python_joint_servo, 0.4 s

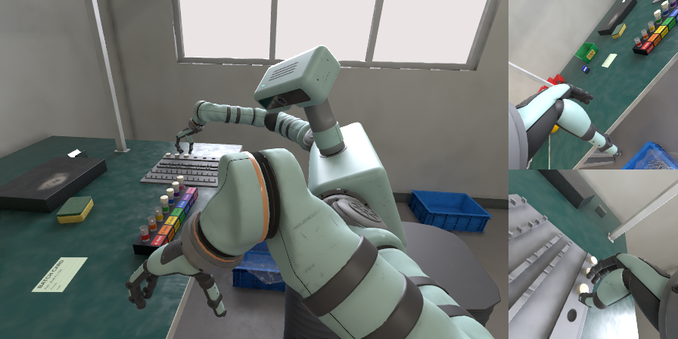R joints 85 77 -46 84 91 -80 56, 717 -364 44, 0 0 -100, 100 -8 0, 26, tips 12 20 104, 20 59 105, 6 59 105. L joints -44 74 108 128 140 -103 53, 355 434 194, 0 0 -100, -100 0 0, 81, tips 13 10 103, 18 -89 104, 3 -90 105. Torso joints 47. Base. Camera 224 648 494, 17 -88 -44, -98 -19 1
right.servo_j([1.490, 1.340, -0.799, 1.462, 1.585, -1.397, 0.984])
right.gripper.move(0.026)
right.move_thumb(0.012, 0.020, 0.104)
right.move_index(0.020, 0.059, 0.105)
right.move_middle(0.006, 0.059, 0.105)
left.servo_j([-0.771, 1.289, 1.885, 2.236, 2.436, -1.802, 0.926])
left.gripper.move(0.081)
left.move_thumb(0.013, 0.010, 0.103)
left.move_index(0.018, -0.089, 0.104)
left.move_middle(0.003, -0.090, 0.105)
torso.move(0.047)
base.move(0.000, 0.000, 0.000)

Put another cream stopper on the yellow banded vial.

right.servo_j([1.461, 1.337, -0.804, 1.472, 1.553, -1.367, 0.996])
right.move_thumb(0.012, 0.020, 0.105)
